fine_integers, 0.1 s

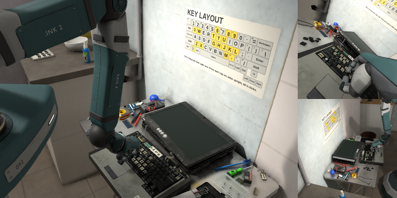R 283 331 52, -6 8 -99, 70 71 1, 6, tips 18 31 106, 18 60 108, 6 44 69. Base. Camera 387 -313 695, -4 86 -51, 100 5 0
28264,33099,5243,-11515,-28274,-756,581,1760,3093,10594,1805,5996,10801,626,4352,6940,0,0,0

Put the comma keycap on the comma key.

32610,31105,4526,-12718,-28033,-682,330,1759,3155,10588,1821,5705,10672,618,4352,6930,-2,1,3
